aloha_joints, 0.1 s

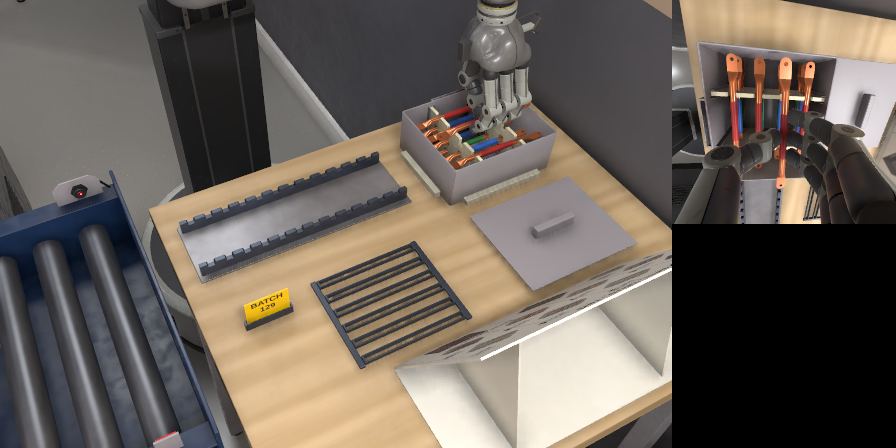R joints -22 39 16 106 -36 39 44, 535 301 960, 12 0 -99, 99 1 12, 4, tips 0 -15 175, 30 12 178, 0 12 178, -30 13 178. Torso joints 862. Base. Camera 1222 -352 1714, -58 30 -75, 47 88 -1
[-0.378, 0.683, 0.276, 1.843, -0.620, 0.673, 0.776, 0.03, 0.000, -0.015, 0.175, 0.030, 0.012, 0.178, 0.000, 0.012, 0.178, -0.030, 0.013, 0.178, 0.862, 0.000, 0.000, 0.000]

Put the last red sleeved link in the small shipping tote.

[-0.397, 0.692, 0.261, 1.837, -0.623, 0.665, 0.811, 0.00, 0.000, -0.001, 0.169, 0.030, 0.004, 0.175, 0.000, 0.005, 0.175, -0.030, 0.005, 0.175, 0.862, 0.000, 0.000, 0.000]
